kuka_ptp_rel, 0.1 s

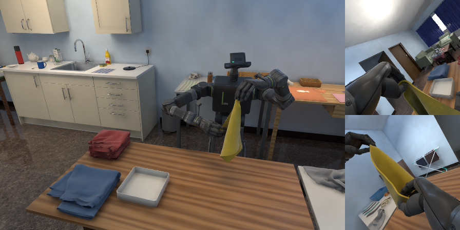R joints 84 42 -71 89 132 -15 21, 630 -33 246, -3 98 -18, 98 7 21, 8, tips 16 39 122, 21 61 124, 4 64 124, -13 63 122, -27 64 109. L joints 110 15 -46 48 93 -56 -23, 707 22 454, 41 -53 -74, -45 59 -67, 0, tips 17 -44 123, 20 -59 125, 4 -55 124, -12 -52 122, -28 -54 110. Torso joints 181. Base. Camera 1762 -29 843, -88 -23 -42, -24 97 -2

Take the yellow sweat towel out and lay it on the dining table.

R: GRIP(8.3)
R: SET_thumb({thumb_x 0.9, thumb_y 8.5, thumb_z -2.2})
R: SET_index({index_x -0.4, index_y -4.8, index_z -1.2})
R: SET_middle({middle_x 0.0, middle_y -2.7, middle_z -1.0})
R: SET_ring({ring_x 0.0, ring_y -2.8, ring_z 0.0})
R: SET_little({little_x -0.1, little_y -2.1, little_z 0.0})
L: GRIP(0.1)
